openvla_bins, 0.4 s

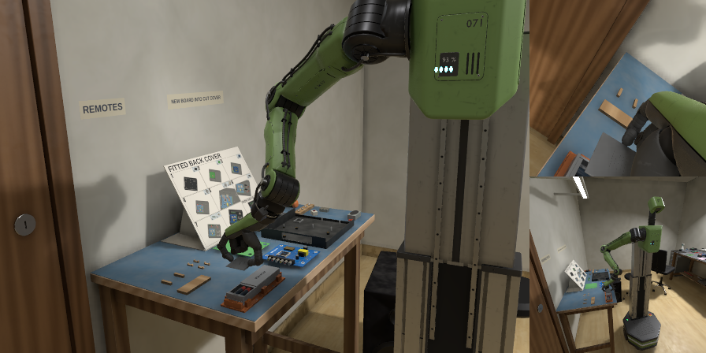R -56 212 1065, 3 98 22, -86 -8 51, 27, tips 16 18 107, 16 76 108, 6 44 63, -10 43 56. Base. Camera 534, -3 -98 -22

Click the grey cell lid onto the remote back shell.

129 158 134 128 128 128 31 128 128 128 128 128 128 128 128 128 128 128 128 128 128 128
